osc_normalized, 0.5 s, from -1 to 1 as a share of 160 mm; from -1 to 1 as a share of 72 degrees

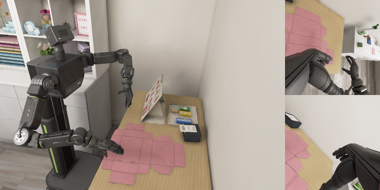R 566 -344 194, 46 8 -88, 86 22 47, 81, tips 13 -10 103, 18 89 104, 3 90 105, -11 90 102, -24 88 86. L 526 -114 382, -24 -95 -19, -63 0 78, 81, tips 13 10 103, 18 -89 104, 3 -90 105, -11 -90 102, -24 -88 86. Base. Camera 904 -1021 979, -24 83 -50, 96 29 3

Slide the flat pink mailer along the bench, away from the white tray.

[0.000, 0.000, 0.000, 0.000, 0.000, 0.000, -1.00, 0.000, 0.000, 0.000, 0.000, 0.000, 0.000, 0.000, 0.000, 0.000, 0.000, 0.000, 0.000, 0.000, 0.000, 0.000, 0.538, 0.522, -0.346, -0.770, 1.000, 0.488, -1.00, 0.000, 0.000, 0.000, 0.000, 0.000, 0.000, 0.000, 0.000, 0.000, 0.000, 0.000, 0.000, 0.000, 0.000, 0.000, 0.000, 0.000, 0.000]
